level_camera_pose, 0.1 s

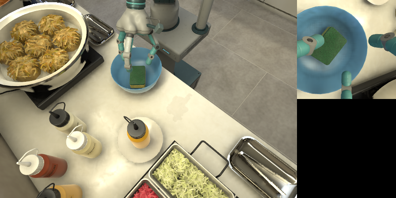R -79 524 401, -12 87 -48, -95 -25 -21, 90, tips 0 -55 179, 47 27 179, -48 28 179. Camera 658, -4 90 42, 100 5 0
R480631350488587452405475479090t500500500i500500500m500500500

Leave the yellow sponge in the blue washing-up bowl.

R481622353485579441407469482090
